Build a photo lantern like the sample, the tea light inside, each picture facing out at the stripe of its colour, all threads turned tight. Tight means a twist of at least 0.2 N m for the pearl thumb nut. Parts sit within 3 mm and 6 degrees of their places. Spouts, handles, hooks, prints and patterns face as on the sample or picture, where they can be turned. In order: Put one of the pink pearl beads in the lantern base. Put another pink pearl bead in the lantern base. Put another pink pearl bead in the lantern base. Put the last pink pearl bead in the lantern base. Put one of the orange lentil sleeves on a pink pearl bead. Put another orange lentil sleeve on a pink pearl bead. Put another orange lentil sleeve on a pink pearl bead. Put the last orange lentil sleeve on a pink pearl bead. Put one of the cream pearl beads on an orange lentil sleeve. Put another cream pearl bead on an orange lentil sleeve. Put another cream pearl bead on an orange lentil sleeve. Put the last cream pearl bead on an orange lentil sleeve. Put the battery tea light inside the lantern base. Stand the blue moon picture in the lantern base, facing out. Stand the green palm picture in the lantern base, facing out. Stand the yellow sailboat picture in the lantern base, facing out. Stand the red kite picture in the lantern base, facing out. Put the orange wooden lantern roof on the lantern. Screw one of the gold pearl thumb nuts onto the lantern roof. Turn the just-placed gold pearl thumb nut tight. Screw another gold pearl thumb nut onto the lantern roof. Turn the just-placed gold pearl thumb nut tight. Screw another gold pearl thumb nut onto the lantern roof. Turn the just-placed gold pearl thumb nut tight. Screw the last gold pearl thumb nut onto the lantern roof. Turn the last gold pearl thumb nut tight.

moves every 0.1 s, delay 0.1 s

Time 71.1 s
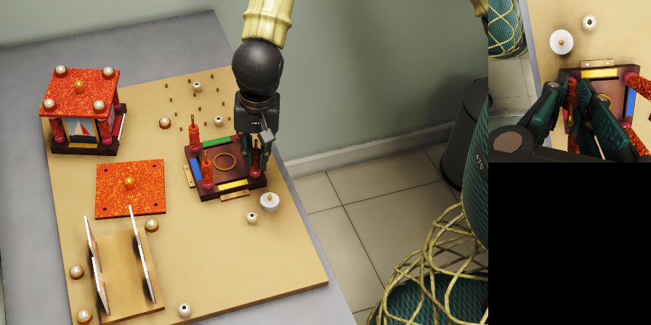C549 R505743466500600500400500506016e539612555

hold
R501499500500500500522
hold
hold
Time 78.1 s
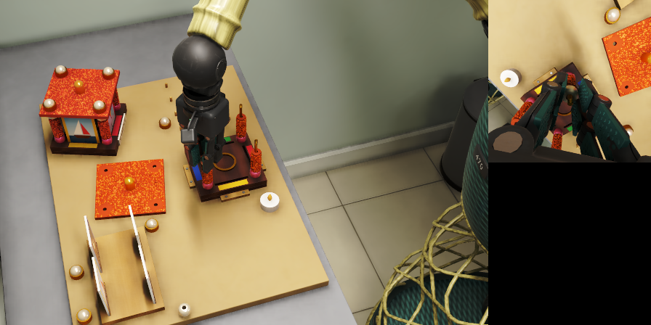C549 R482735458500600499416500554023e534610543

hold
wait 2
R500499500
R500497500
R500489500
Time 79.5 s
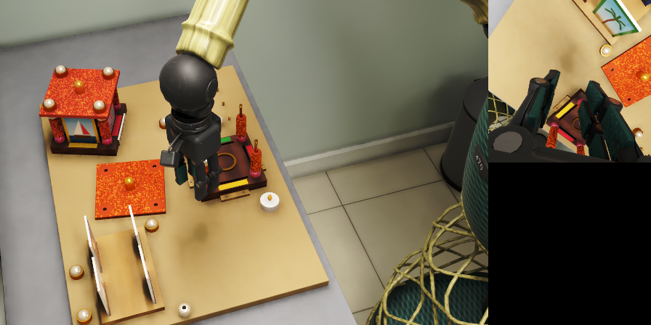C549 R479727434500600500431500572038e532605524

R493521441499517501500e485510439
R493524441499517501500e487514439
R494526442499516501500e488518440
R495530448499514500500
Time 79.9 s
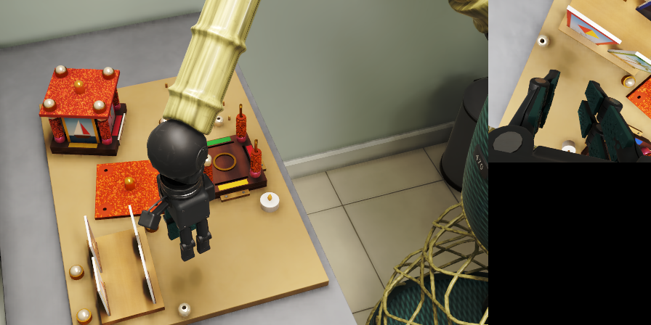C549 R476737409500600500452500587038e526609497

R495533458500512500500
R496529471500509501500
R498519483499505501500
R500509493499502501500
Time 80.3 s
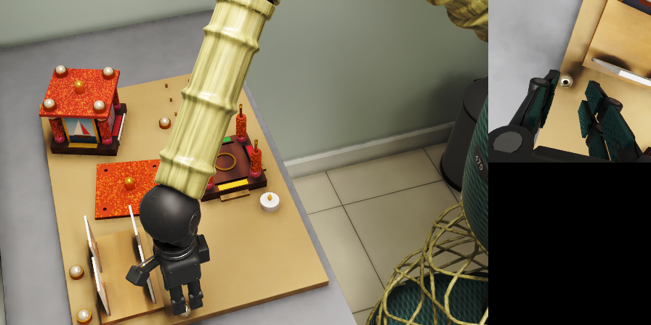C549 R474750393500600501466499594038e522618476

R499503499
hold
hold
hold
hold
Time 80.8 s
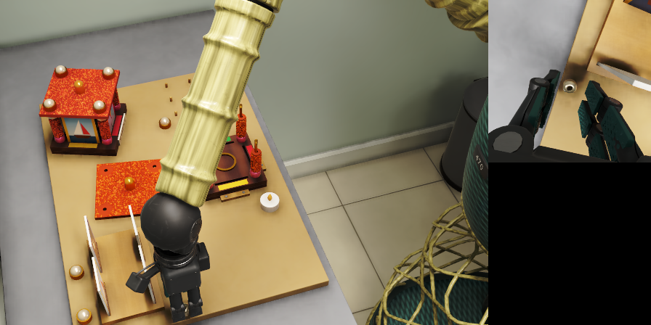C549 R474751392500600500467500594038e521620474

R500500501
R499500501
hold
hold
hold
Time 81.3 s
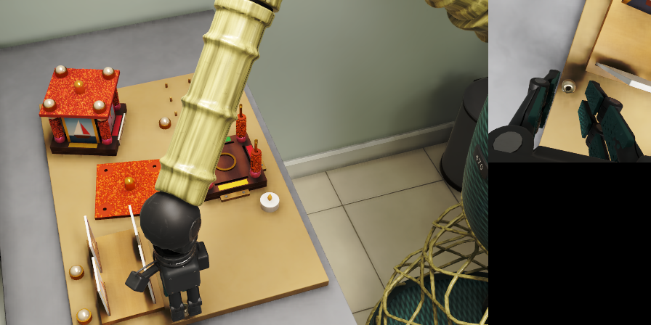C549 R474751392500600500467500594038e521620474

R501507500
R501515500e494510498
R501518500
R500515499
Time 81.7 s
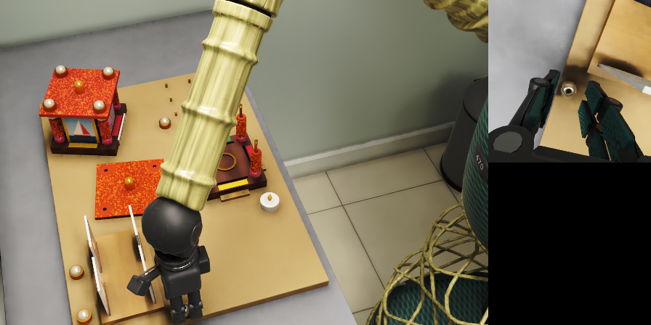C549 R474755392500600500467500594038e520622474

R500508499
R501502499
hold
hold
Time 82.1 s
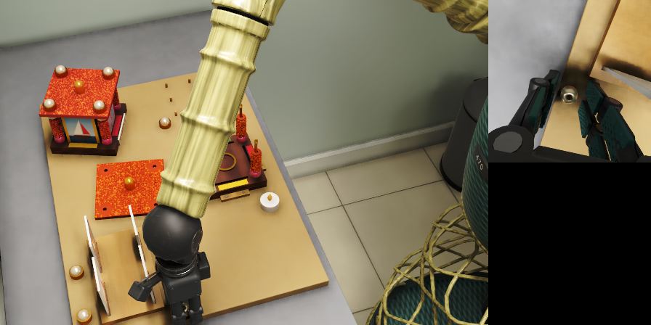C549 R474758392500600500467500594038e519624473

R500500500500500500475
hold
hold
hold
hold
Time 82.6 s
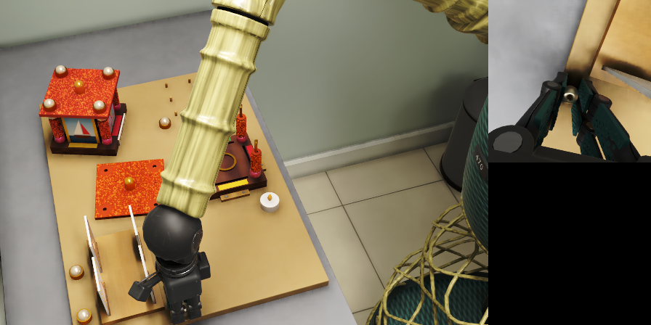C549 R474758392500600500467500594018e519624473

hold
R500499499500500500492
R500497499
R501494501
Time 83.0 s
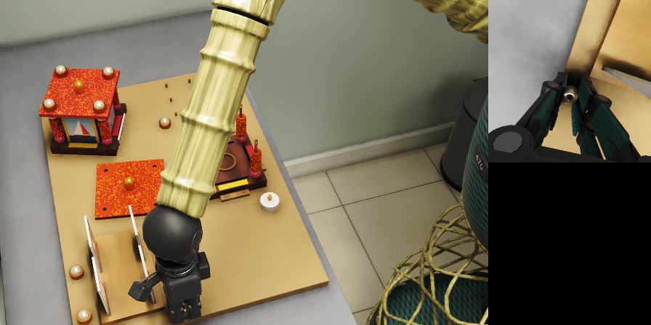C549 R474758392500600500467500594018e519624472

R503485506
R505475513
R512469528
R518469543e515468542
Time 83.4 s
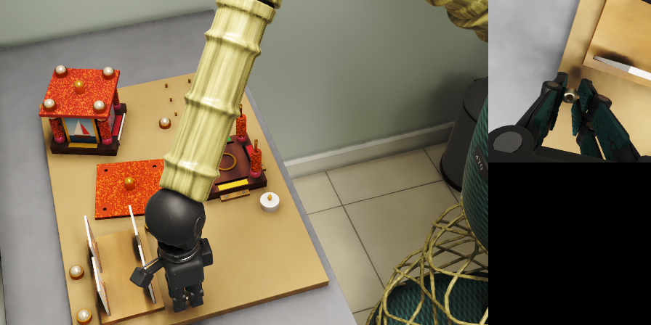C549 R476751396499600500467500594018e521619476

R522471553e518467550
R523473556e521469550
R524475556e523471550
R524475556e525473551
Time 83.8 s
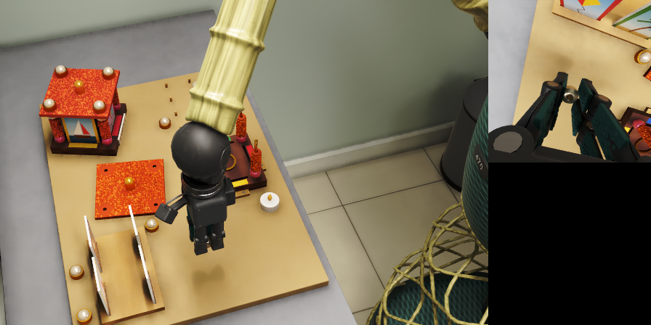C549 R485738418499600499467500594018e530604495

R524475557e528476552
R524476557e531479553
R524476558e533481555
R523476556e535484554
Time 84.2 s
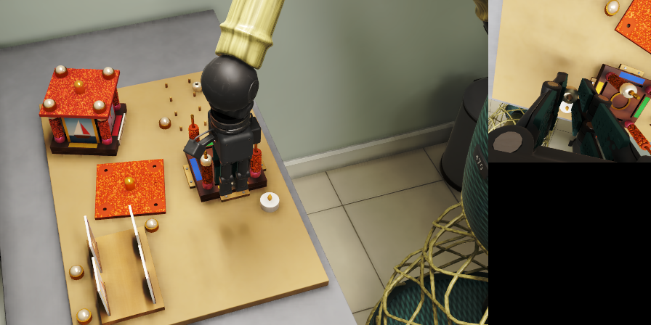C549 R495728442499600499467501594018e542594518

R521477552e535488551
R519480546
R514487532
R508493517
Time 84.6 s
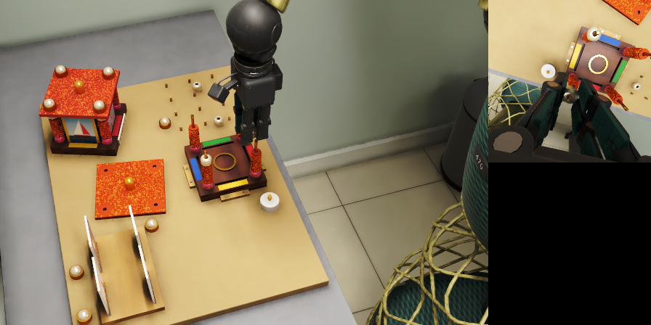C549 R504719464499600499467501594018e557588540

R502498506
R500499502
hold
hold
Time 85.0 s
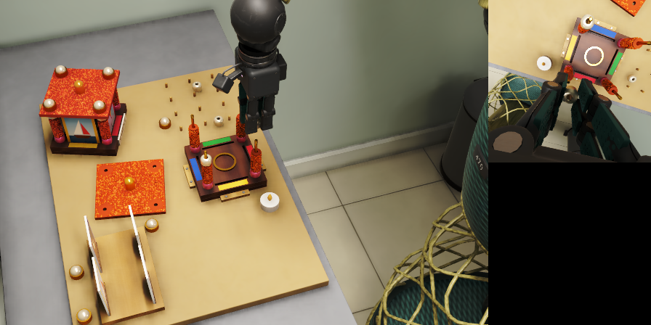C549 R505718466500600500467500594018e561587544

hold
R500500498
R500505498
R500515498
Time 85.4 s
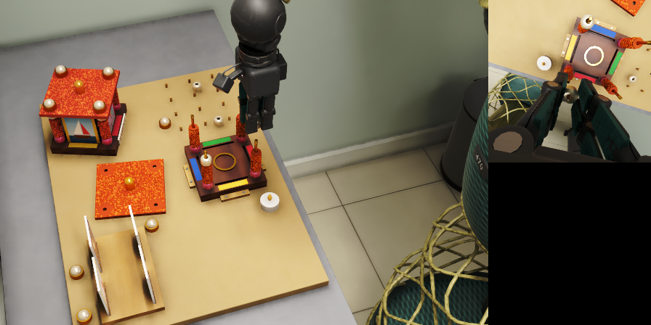C549 R505718466500600500467500594018e561587544

R500520498e488506494
R500517499
R501512500
R501508500
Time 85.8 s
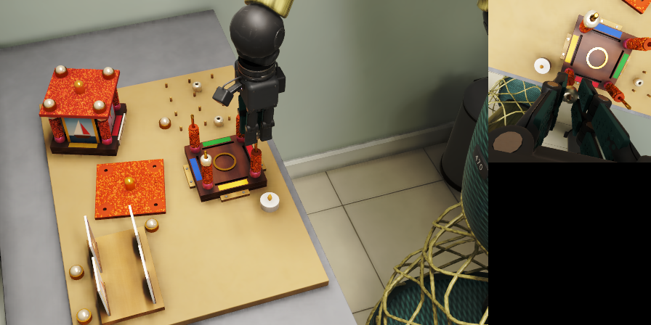C549 R505725466500600500467500594018e556589541

R501511500
R500518500
R500520500
R500515499
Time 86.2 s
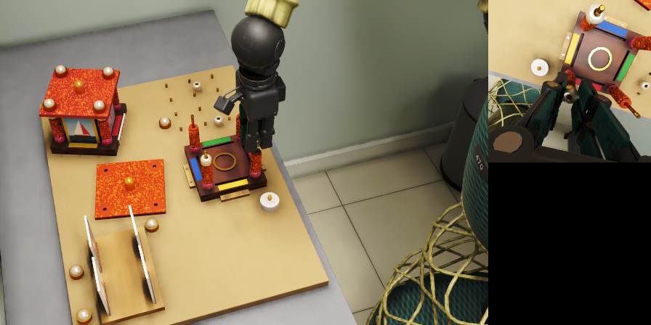C549 R505731466500600500467500594018e553590539

R501509499
R501504500
hold
hold
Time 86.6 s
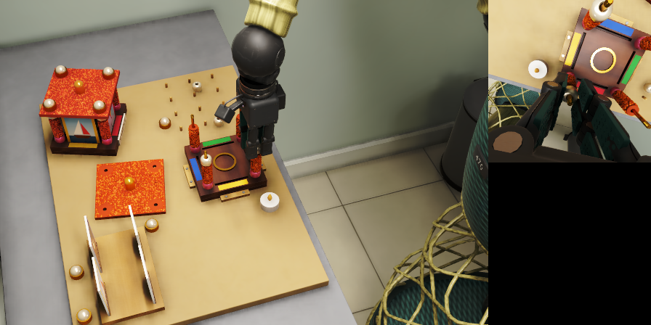C549 R505735466500600500467500594018e551591536

hold
hold
hold
R500500499
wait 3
R500500499500500500520
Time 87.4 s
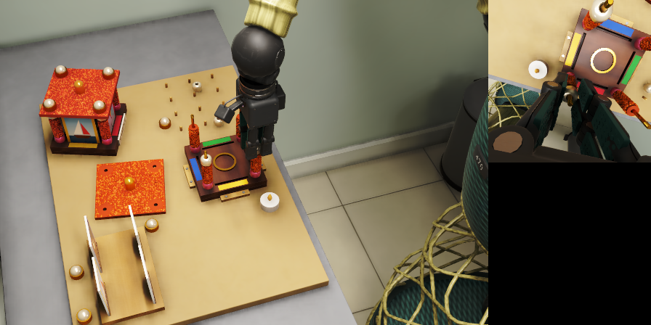C549 R505735466500600500467500594018e551591536

hold
hold
R500499500
R500498500
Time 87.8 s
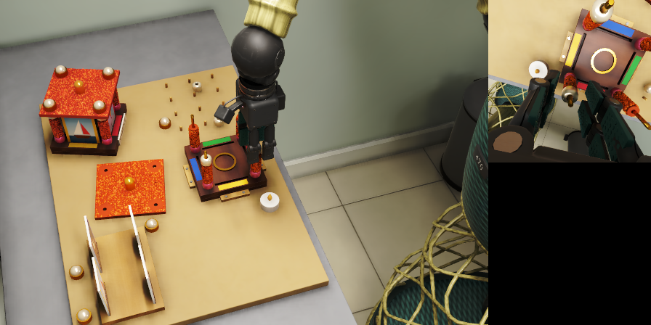C549 R505735465500600500467500594038e551591536

R500497500e500501506
R500489500
R500477500
R498470506
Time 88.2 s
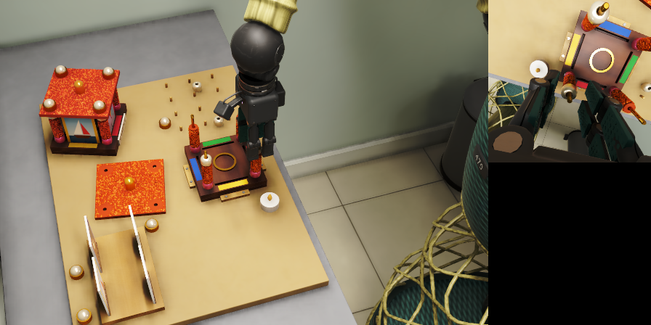C549 R505732466500600500467500594038e552591538

R493470516500501500500
R486478531e516505535
R479489545e512512541
R474499553500501500500e509516540
